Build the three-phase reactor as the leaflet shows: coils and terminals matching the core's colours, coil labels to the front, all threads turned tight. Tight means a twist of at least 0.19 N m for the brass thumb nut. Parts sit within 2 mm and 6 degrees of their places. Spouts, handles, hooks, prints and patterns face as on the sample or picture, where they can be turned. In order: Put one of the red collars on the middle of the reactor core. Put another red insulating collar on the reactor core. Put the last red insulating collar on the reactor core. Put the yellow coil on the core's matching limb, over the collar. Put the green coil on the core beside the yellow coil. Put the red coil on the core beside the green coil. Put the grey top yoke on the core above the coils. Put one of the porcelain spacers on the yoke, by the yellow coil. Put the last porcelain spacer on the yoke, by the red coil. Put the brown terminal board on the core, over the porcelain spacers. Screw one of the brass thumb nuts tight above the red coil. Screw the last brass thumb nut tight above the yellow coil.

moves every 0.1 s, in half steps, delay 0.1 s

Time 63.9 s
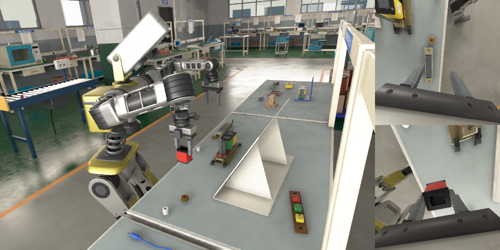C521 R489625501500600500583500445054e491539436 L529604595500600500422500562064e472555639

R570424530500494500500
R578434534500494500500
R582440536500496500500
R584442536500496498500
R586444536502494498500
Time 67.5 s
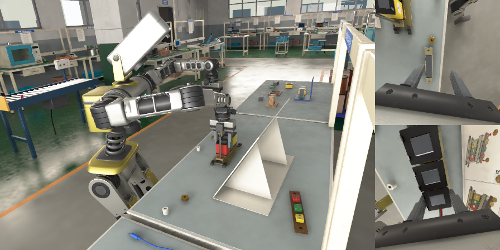C521 R533631520500600500588500452054e499555460 L529604595500600500422500562064e472555639

hold
R500502500502500500510
hold
hold
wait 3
R500476500 L516520510500496500500
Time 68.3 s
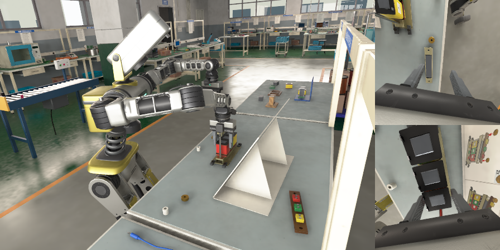C521 R533631520500600501588500452064e499555459 L529604595500600500422500562064e472555639

R500450496 L532544520500492500488
R494442480 L546568528500488500500
R488450458 L554582532500482500500
R480464430 L556592534502480500500
R474478410 L550594530502482500500e538508480
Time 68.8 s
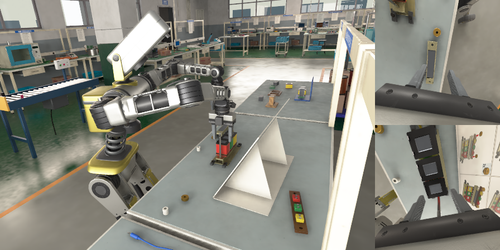C521 R532621515500600501588500452064e498548454 L538617600500600499416500555052e476556637

R469484398 L536584522500486498500e532508482
R469484398e461476408 L522568514500492498500
R469486398 L510546506
R469486398 L504528502
R469486398 L500516500
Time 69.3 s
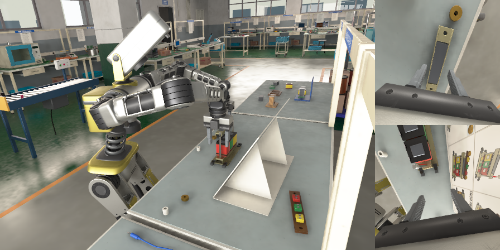C521 R524616490501600501588500452064e489542429 L546637605500600500411500546052e484559633

R469484398 L500510500
R471484398
R469486400e432498432
R469486400
R469484400
